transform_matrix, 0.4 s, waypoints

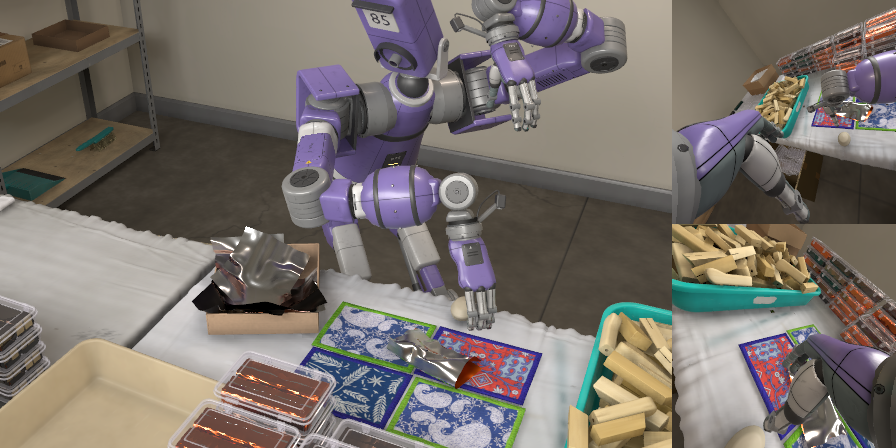R 624 -87 81, -12 9 -99, 97 -18 -13, 76, tips 14 1 125, 21 93 125, 4 93 125, -13 93 122. L 395 77 350, 0 0 -100, -100 0 0, 96, tips 15 12 123, 21 -106 124, 4 -106 125, -13 -107 122. Camera 1684 -754 1018, -80 29 -52, 35 94 -1
right matrix: 0.192 0.974 -0.117 0.624 0.979 -0.183 0.085 -0.087 0.062 -0.131 -0.990 0.081; gripper: 0.076; thumb: 0.014 0.001 0.125; index: 0.021 0.093 0.125; middle: 0.004 0.093 0.125; ring: -0.013 0.093 0.122
left matrix: 0.000 -1.000 0.000 0.395 -1.000 0.000 0.000 0.077 0.000 0.000 -1.000 0.350; gripper: 0.096; thumb: 0.015 0.012 0.123; index: 0.021 -0.106 0.124; middle: 0.004 -0.106 0.125; ring: -0.013 -0.107 0.122

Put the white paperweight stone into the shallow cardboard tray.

right matrix: -0.237 0.968 -0.086 0.597 0.970 0.241 0.037 -0.081 0.057 -0.074 -0.996 0.085; gripper: 0.077; thumb: 0.015 0.001 0.124
left matrix: 0.001 -1.000 0.000 0.394 -1.000 -0.001 0.000 0.077 0.000 0.000 -1.000 0.350
